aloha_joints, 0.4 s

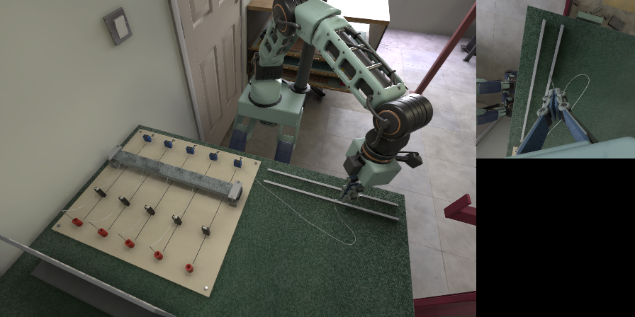R joints -24 36 23 73 -13 74 108, 481 357 82, 0 0 -100, 87 49 0, 0. Torso joints 236. Base. Camera 873 201 644, -58 -23 -78, -35 94 -2
[-0.425, 0.620, 0.398, 1.269, -0.235, 1.294, 1.879, 0.00, 0.236, 0.000, 0.000, 0.000]

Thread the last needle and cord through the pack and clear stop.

[-0.354, 0.501, 0.211, 1.414, -0.108, 1.239, 2.398, 0.00, 0.235, 0.000, 0.000, 0.000]
